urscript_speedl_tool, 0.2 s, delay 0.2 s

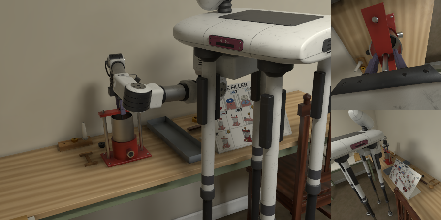R -231 661 1638, 0 100 0, 40 0 -91, 40. Base. Camera 894, -2 38 93, 100 5 0

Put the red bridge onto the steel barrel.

speedl(in_tool([0.004, -0.002, 0.001, 0.00, 0.00, -0.02]), a=5)
rq_move(128)
set_base([0.000, 0.000, 0.00])
